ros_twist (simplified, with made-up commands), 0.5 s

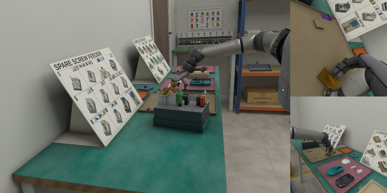R 463 -413 22, 0 0 -100, 90 44 0, 32, tips 12 13 105, 20 58 105, 5 58 105, -8 34 55. Base. Camera 311 701 369, 27 -91 -30, -96 -26 -6

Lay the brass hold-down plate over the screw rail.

twist: {linear: {x: 0.000, y: 0.000, z: 0.000}, angular: {x: 0.00, y: 0.00, z: 0.00}}
gripper: {position: 0.016}
thumb: {thumb_x: 0.000, thumb_y: 0.011, thumb_z: 0.000}
index: {index_x: 0.000, index_y: -0.011, index_z: 0.000}
middle: {middle_x: 0.000, middle_y: -0.009, middle_z: 0.000}
ring: {ring_x: 0.000, ring_y: 0.000, ring_z: 0.000}
cmd_vel: {linear: {x: 0.000, y: 0.000}, angular: {z: 0.000}}
